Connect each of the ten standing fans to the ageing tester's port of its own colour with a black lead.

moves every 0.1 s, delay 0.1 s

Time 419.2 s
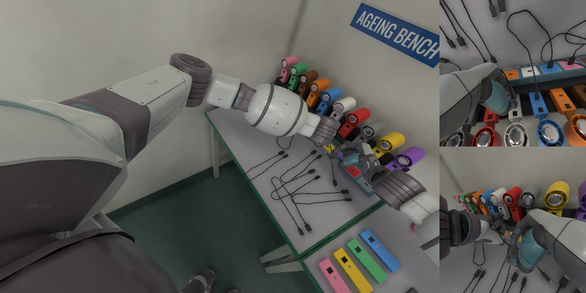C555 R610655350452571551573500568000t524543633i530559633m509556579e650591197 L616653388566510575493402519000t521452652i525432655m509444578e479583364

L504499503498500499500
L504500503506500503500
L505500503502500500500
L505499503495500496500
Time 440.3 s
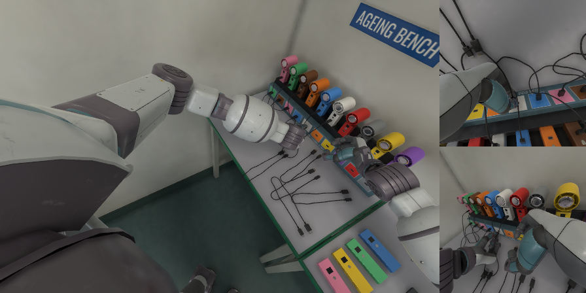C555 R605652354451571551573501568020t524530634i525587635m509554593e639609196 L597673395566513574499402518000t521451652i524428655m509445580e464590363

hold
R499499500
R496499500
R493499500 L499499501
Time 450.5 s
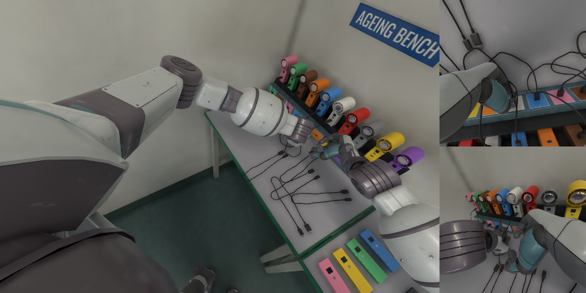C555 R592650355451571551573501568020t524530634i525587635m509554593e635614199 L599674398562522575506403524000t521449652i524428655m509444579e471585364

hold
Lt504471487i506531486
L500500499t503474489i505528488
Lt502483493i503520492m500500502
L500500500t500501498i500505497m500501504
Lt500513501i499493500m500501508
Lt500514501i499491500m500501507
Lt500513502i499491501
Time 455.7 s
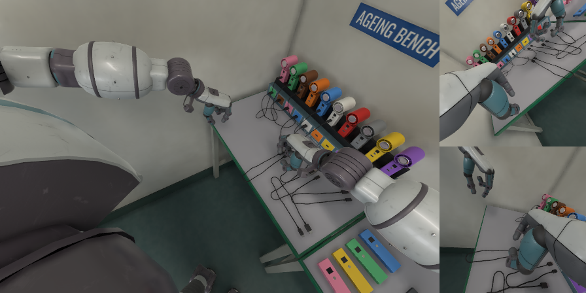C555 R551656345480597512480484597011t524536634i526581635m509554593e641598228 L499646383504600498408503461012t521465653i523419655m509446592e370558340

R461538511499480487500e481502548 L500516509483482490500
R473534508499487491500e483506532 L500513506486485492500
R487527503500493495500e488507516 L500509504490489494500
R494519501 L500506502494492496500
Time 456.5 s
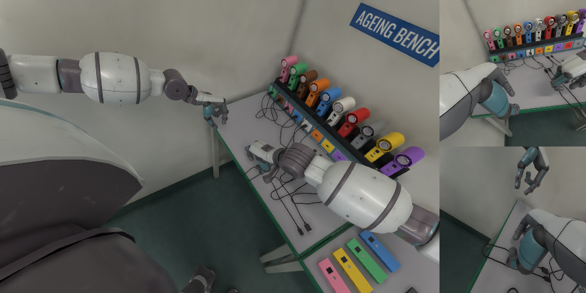C555 R537674349496600508452492587011t524536634i526581635m509554593e633601244 L500653386524594474424502436012t521465653i523419655m509446592e370561340

hold
hold
R499515500
R498530501
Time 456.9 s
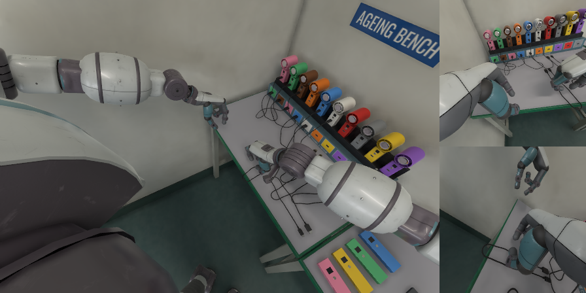C555 R537674349496600508452491587011t524536634i526581635m509554593e633602244 L500653386524594475423502436012t521465653i523419655m509446592e370560339

R498532500
R500519501501500500500
R500511500
R500509500
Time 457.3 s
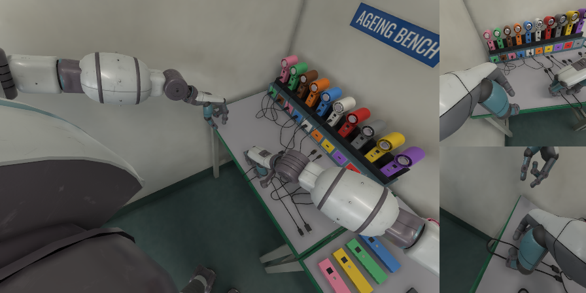C556 R536685349496600508452491587011t524536634i526581635m509554593e630607242 L500653386524594475423502436012t521465653i523419655m509446592e370560339

hold
hold
Rt500504501i500496500
Rt500505501i500495500 L500500501
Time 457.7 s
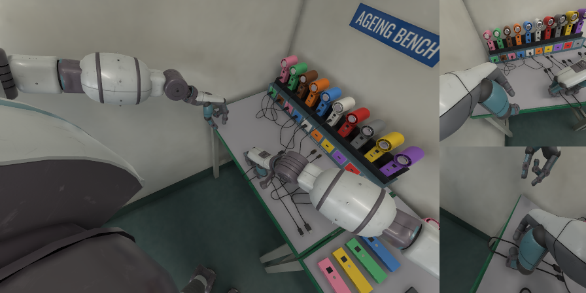C555 R536686350496600508452491587010t524537632i526580635m509554593e630607243 L500653386524594475423502436012t521465653i523419655m509446592e370561340

Ri500495500
Rt500503501i500495500
Ri500495500
R499504501i501495500
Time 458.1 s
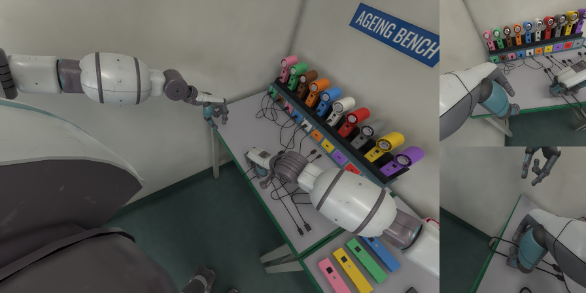C555 R536686349496600508452491587004t524540633i527574636m509554593e630607243 L500653386524594475423502436012t521465653i523419655m509446592e370560340

Rt501503500i501495500
Rt501504500i501495500
Ri500495500
Rt500504501i500495500
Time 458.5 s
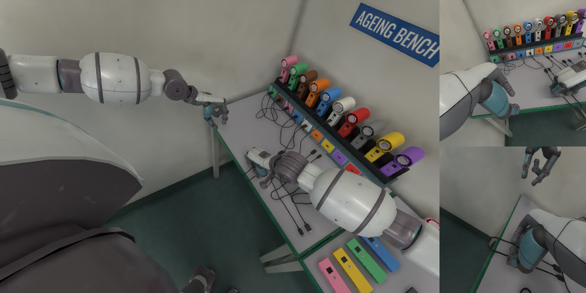C555 R536686349496600508452491587000t524542633i528568635m509554593e630607243 L500653386524594475423502436012t521465653i523419655m509446592e370560340

Rt500504501i500496500
Rt500504500i501496499
Rt500504500
Rt500504500
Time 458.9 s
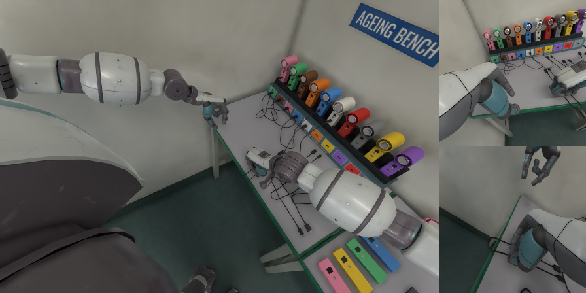C555 R536686349496600508452491587000t524545633i528563635m509554593e630607243 L500653386524594475423502436012t521465653i523419655m509446592e370560340

Rt500504501
Rt500499500i499500500
Rt500503499i500496498m500500499
Rt501507497i501493496m500500496
Rt502510496i502491495
Rm500500496
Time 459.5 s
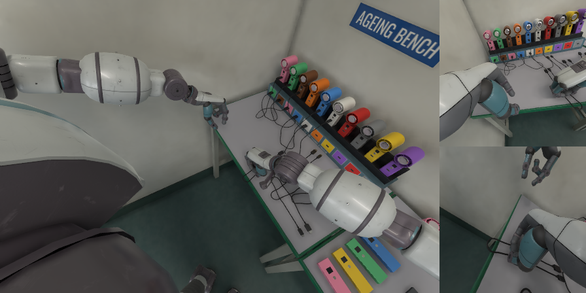C555 R536686349496600508452491587000t524546633i528563635m509554590e630607243 L500653386524594475423502436012t521465653i523419655m509446592e370560340

Rm500500496
Rm500500496
Rm500500496
Rm500500496
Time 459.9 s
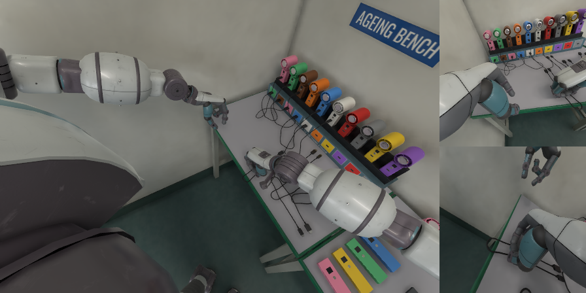C555 R536686349496600508452491587000t524546633i529562635m509554585e630607243 L500653386524594475423502436012t521465653i523419655m509446592e370560340

Rm500500496
R500502500m500500496
R499497500m500501497
R499492500i501491494
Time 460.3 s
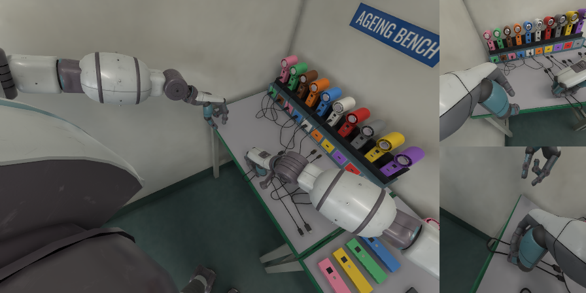C555 R536686349496600508452491587000t524546633i529562635m509554580e630607243 L500653386524594475423502436012t521465653i523419655m509446592e370560339

R500485500t501510495m500501499e505492502
R499482500500502501500i501490494e505493500
R496480499501504503500e502499496
R492477497501510505500e498510488
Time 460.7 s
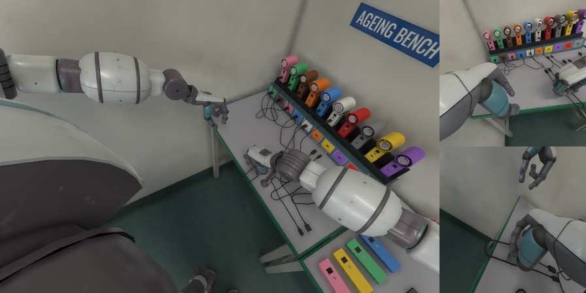C555 R536680349495600508453490588000t524547633i528563635m509556579e631605242 L500653386524594475423502436012t521465653i523419655m509446592e370560339

R492470496502516508500e495519479
R492461496503523512500e491527472
R493453498505527515500e486532470
R497448501505529515500e482532474
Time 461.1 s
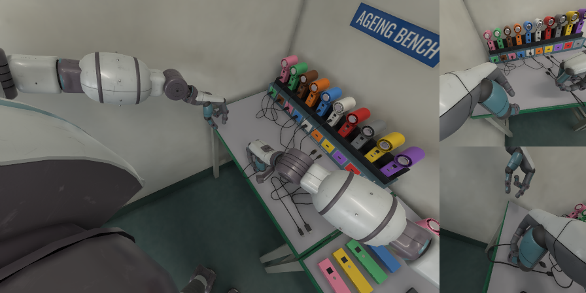C556 R532666348484598514478483596000t524547633i528562635m509556579e628614232 L500653386524594475423502436012t521465653i523419655m509446592e370560339

R502448505505529515500e480528483
R506448510505528514500e480522493 L505501500
R508450514504525513500 L515504500500502500500e511506509
R513451516504525512500 L528504501500503500500
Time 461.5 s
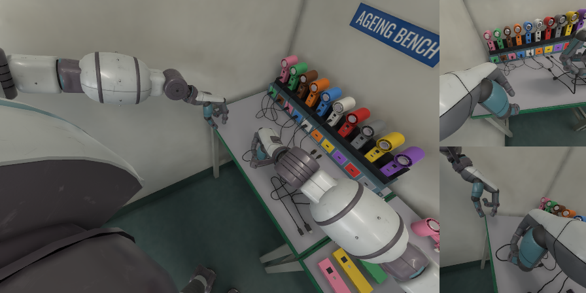C555 R533644351472592528521477595000t524547633i528562635m509556579e621623229 L501653385524594475423502436012t521465653i523419655m509446592e372561341

R519453515504527513500 L539505502500504500500
R524456513505529515500e474518506 L548506500500505500500
R528458511505531516500e473517508 L554507500500506500500
R531462508505532516500e471517510 L556507500500506500500
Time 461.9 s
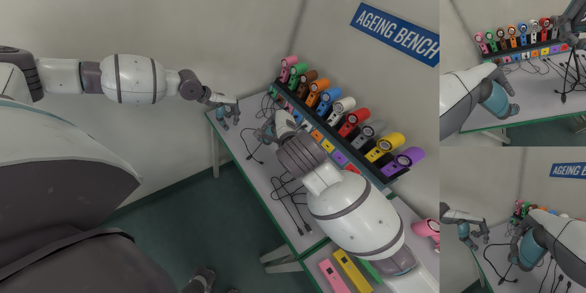C556 R541625358468584544558481579000t524547633i528562635m509556579e612630231 L517655386522594473419502441012t521465653i523419655m509446592e385570349

R532466506505532516500e469518513 L556508501501505500500
R530472506504530514500e471515515 L551508501501505500500
R525477504503525512500 L543505501501504500500
R519483503503519509500 L532504500500503500500
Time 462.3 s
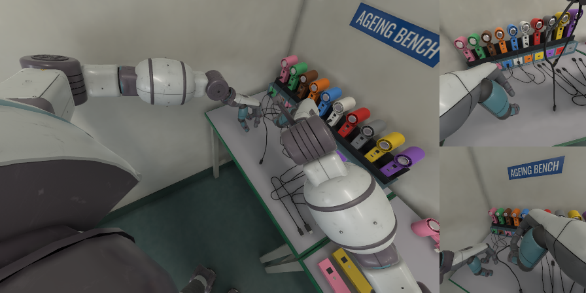C555 R554612361473574561588494547000t524547633i528562635m509556579e600636236 L539658386520594471415502448012t521465653i523419655m509446592e402579356

R513489502502514506500 L522503499500502500500
R508494501501509503500 L513502499
hold
hold
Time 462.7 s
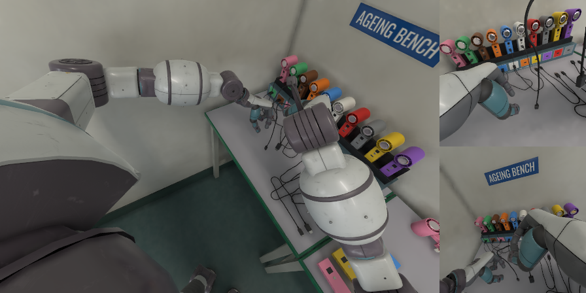C555 R559607362478570568595500531000t524547633i528562635m509556579e596638239 L548659386519594471414502450012t521465653i523419655m509446592e408581358

hold
hold
hold
hold
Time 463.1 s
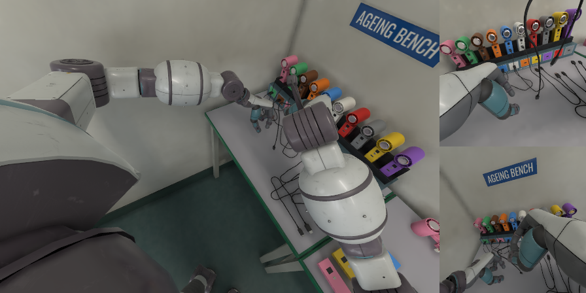C555 R559607362478570568595500531000t524547633i528562635m509556579e596638239 L547659386519594471414502450012t521465653i523419655m509446592e408581358

hold
hold
hold
hold
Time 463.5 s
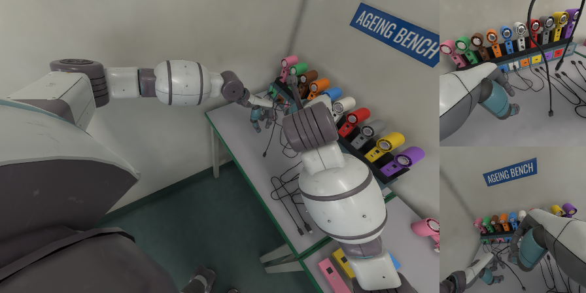C555 R559607362478570568595500531000t524547633i528562635m509556579e596638239 L547659386519594471414502450012t521465653i523419655m509446592e408581358

hold
hold
hold
hold
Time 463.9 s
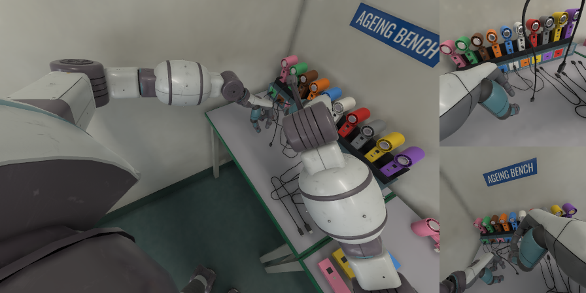C555 R559607362478570568595500531000t524547633i528562635m509556579e596638239 L547659386519594471414502450012t521465653i523419655m509446592e408581358

hold
hold
hold
hold
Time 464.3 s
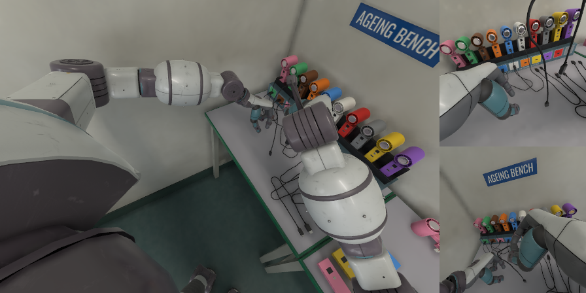C555 R559607362478570568595500531000t524547633i528562635m509556579e596638239 L547659386519594471414502450012t521465653i523419655m509446592e408581358

hold
hold
hold
hold
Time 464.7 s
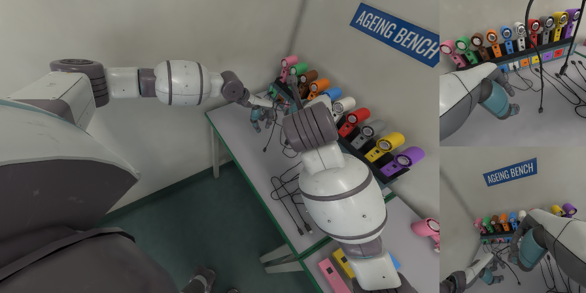C555 R559607362478570568595500531000t524547633i528562635m509556579e596638239 L547659386519594471414502450012t521465653i523419655m509446592e408581358

hold
hold
hold
hold
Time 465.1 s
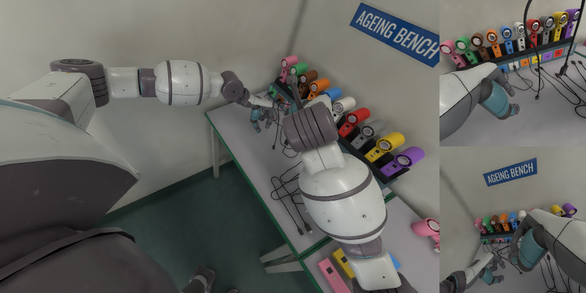C555 R559607362478570568595500531000t524547633i528562635m509556579e596638239 L547659386519594471414502450012t521465653i523419655m509446592e408581358

hold
hold
hold
hold
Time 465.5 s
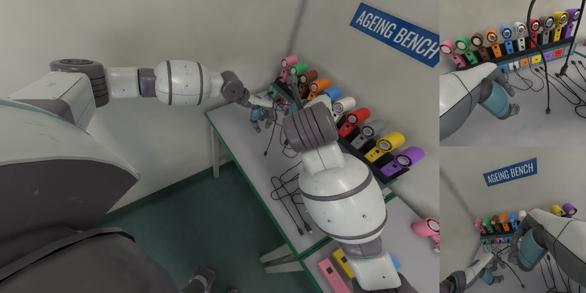C555 R559607362478570568595500531000t524547633i528562635m509556579e596638239 L547659386519594471414502450012t521465653i523419655m509446592e408581358

hold
hold
hold
hold
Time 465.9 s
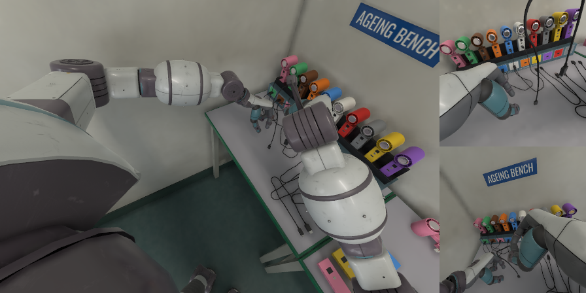C555 R559607362478570568595500531000t524547633i528562635m509556579e596638239 L547659386519594471414502450012t521465653i523419655m509446592e408581358

hold
hold
hold
hold
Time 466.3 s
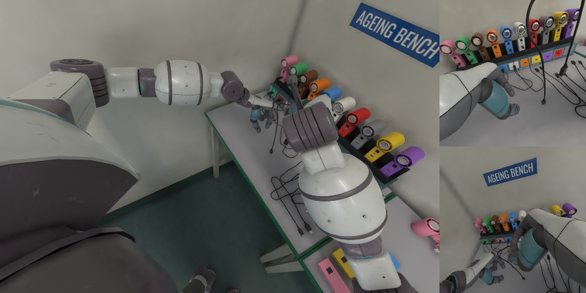C555 R559607362478570568595500531000t524547633i528562635m509556579e596638239 L547659386519594471414502450012t521465653i523419655m509446592e408581358

hold
hold
hold
hold
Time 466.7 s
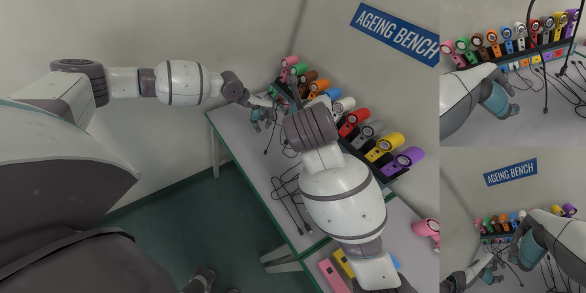C555 R559607362478570568595500531000t524547633i528562635m509556579e596638239 L547659386519594471414502450012t521465653i523419655m509446592e408581358

hold
hold
hold
hold
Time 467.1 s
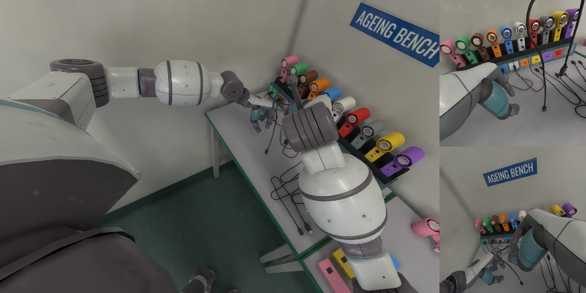C555 R559607362478570568595500531000t524547633i528562635m509556579e596638239 L547659386519594471414502450012t521465653i523419655m509446592e408581358

hold
hold
hold
hold
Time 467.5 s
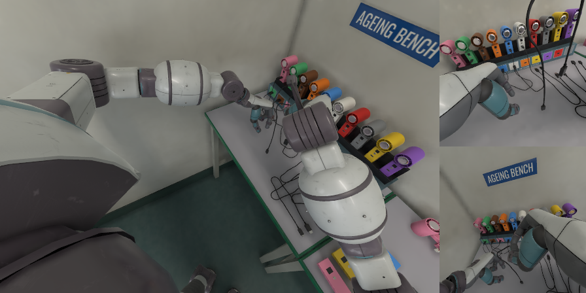C555 R559607362478570568595500531000t524547633i528562635m509556579e596638239 L547659386519594471414502450012t521465653i523419655m509446592e408581358

hold
hold
hold
hold
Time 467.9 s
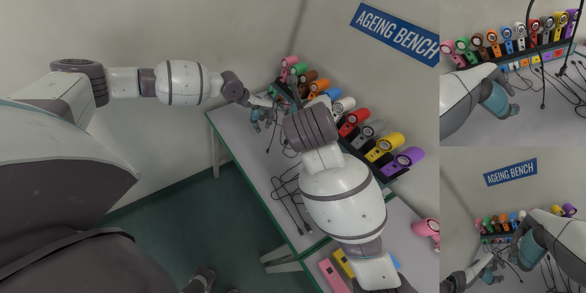C555 R559607362478570568595500531000t524547633i528562635m509556579e596638239 L547659386519594471414502450012t521465653i523419655m509446592e408581358

hold
hold
hold
L500502494500498500500
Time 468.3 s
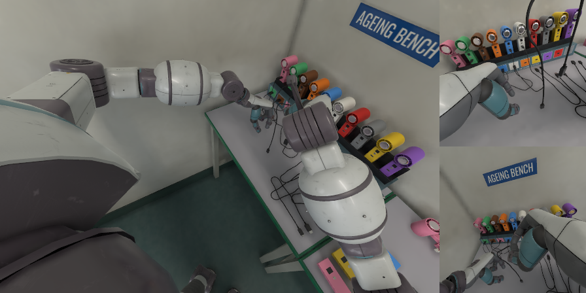C555 R559607362478570568595500531000t524547633i528562635m509556579e596638239 L547659386519594471414502450012t521465653i523419655m509446592e408581358

L500505486499495500500
L500509477499492500500
L501512471499490501500
L505515468499490501500
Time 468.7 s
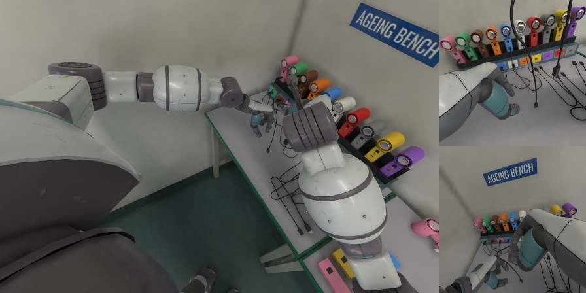C555 R559607362478570568595500531000t524547633i528562635m509556579e596638239 L548662378521594472419501441012t521465653i523419655m509446592e405584356

L509518468499492500500
L511519473
L510519480e509515496
L508515487
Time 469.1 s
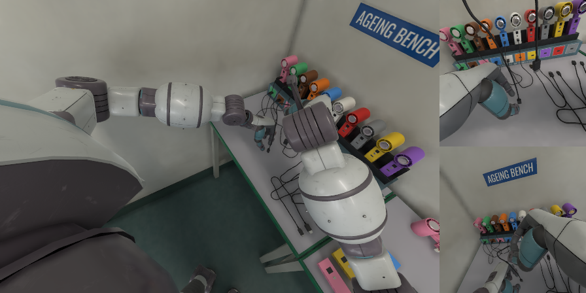C555 R559607362478570568595500531000t524547633i528562635m509556579e596638239 L552670367523593472424500436012t521465653i523419655m509446592e407592352

L504511492500500501500
L499506494
L495502495500500500500
L493500496
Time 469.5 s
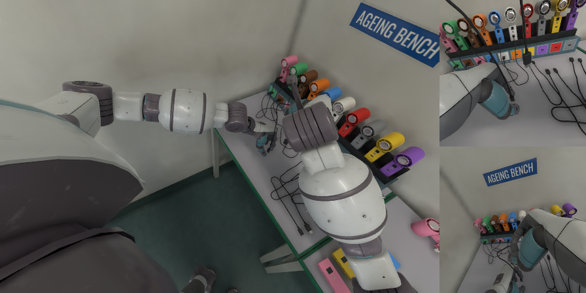C555 R559607362478570568595500531000t524547633i528562635m509556579e596638239 L552673364523593472424500436012t521465653i523419655m509446592e408594352

L493500497
L495500498
hold
L500500500
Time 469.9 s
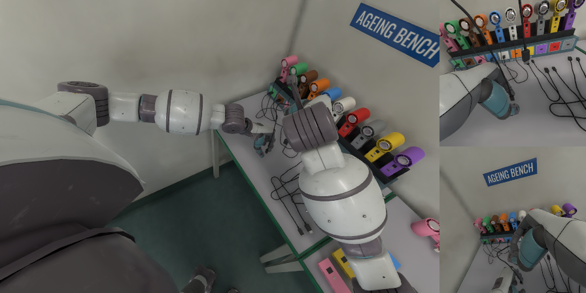C555 R559607362478570568595500531000t524547633i528562635m509556579e596638239 L550673363523593472424500436012t521465653i523419655m509446592e406594351

hold
Lt500499500i500503500
L501500502t500496500i501506500
L502499503i501506500
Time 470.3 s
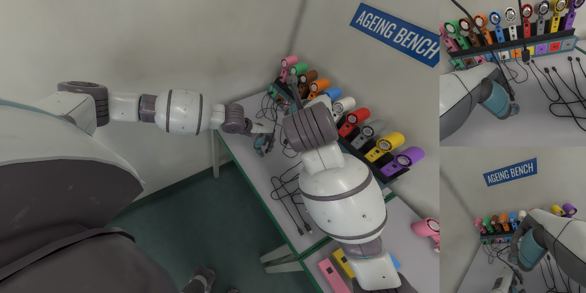C555 R559607362478570568595500531000t524547633i528562635m509556579e596638239 L550673364523593472424500436009t521463653i523422655m509446592e406593351

L503499504499501500500t500496500i501506500
L503500504t500496500i501506500
L503500504t500496500i501506500
L502499503t500496500i501506500
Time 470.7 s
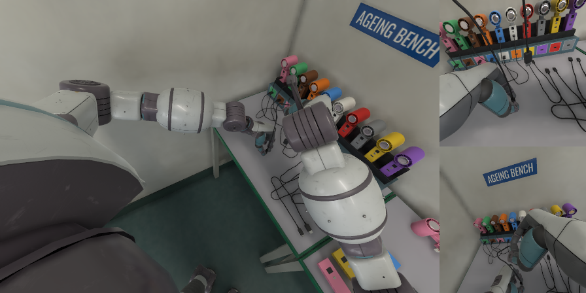C555 R559607362478570568595500531000t524547633i528562635m509556579e596638239 L551673365523593471423499436001t522459653i525429655m509445592e407593352

L501499503500501500500t499496500i500505500
Lt500499500i500502499
Lt501494498i501508497m500500499
Lt501488496i502513495m500501496
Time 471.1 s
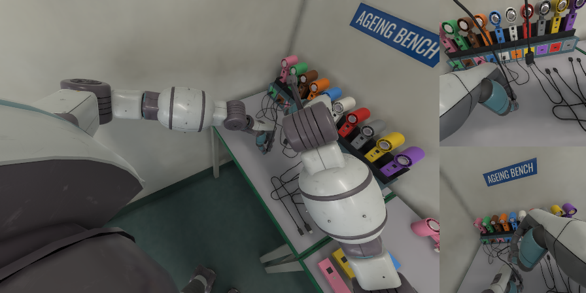C555 R559607362478570568595500531000t524547633i528562635m509556579e596638239 L551672366522593471422499437000t521457654i525433655m509445592e408593352

Lt502483494i503516494
Lt502484495m500500496
Li503517494m500500496
Lm500500496
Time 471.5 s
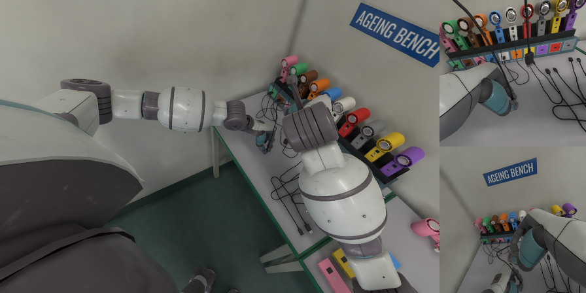C555 R559607362478570568595500531000t524547633i528562635m509556579e596638239 L551672366522593471422499437000t521455653i525434655m509446587e408593352

R503503498500499500500 L501497501502502501500m500500496
R508508494 L503493504506507503500
R515515490500498500500e515501474 L506488508511513505500t502484495i502516494m500500496
R521520486500496500500e520500465 L507485510515517508500
